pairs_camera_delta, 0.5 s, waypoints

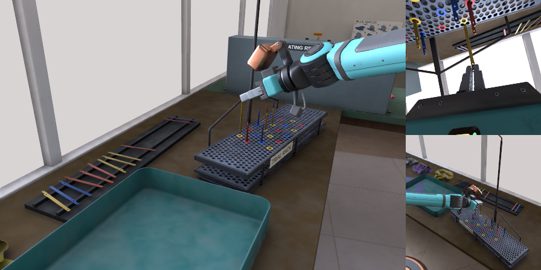R 120 -107 893, -70 25 67, -61 29 -74, 5. Base. Camera 438, 2 -92 -39

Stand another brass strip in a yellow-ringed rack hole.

position x=-2 y=+11 z=+6 grip=+1 | base forward=+0 left=+0 turn_left=+0.0
